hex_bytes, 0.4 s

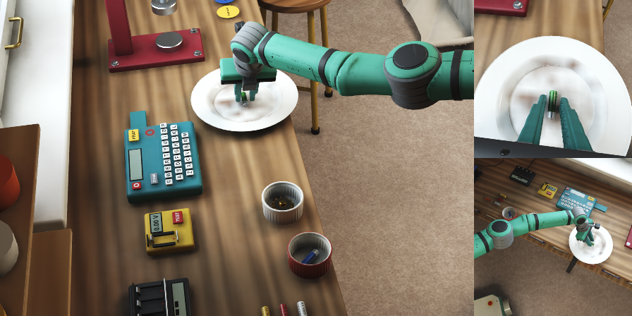R -47 1220 1520, -9 89 45, 99 5 9, 24. Camera 2049, -4 69 73, 100 5 0

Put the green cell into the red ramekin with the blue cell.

7F97FE80D800800800CF7
